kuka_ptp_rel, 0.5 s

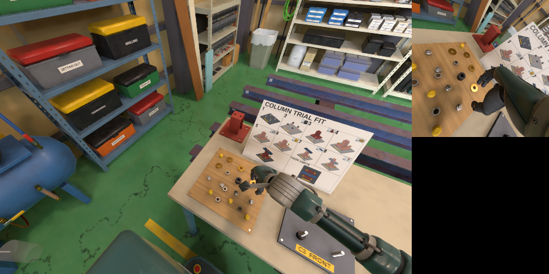R joints 52 37 -81 116 27 -66 54, 463 14 958, 0 -1 -100, 87 49 0, 45, tips 15 17 124, 24 76 125, 7 77 125, -10 40 66, -21 39 60. Torso joints 840. Base. Head 32 48. Camera 121 38 1560, 57 35 -75, 52 -85 0

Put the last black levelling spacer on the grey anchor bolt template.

PTP_REL {A1 -1.22, A2 -11.85, A3 -1.88, A4 -13.23, A5 -2.65, A6 3.71, A7 -1.70}
GRIP(44.3)
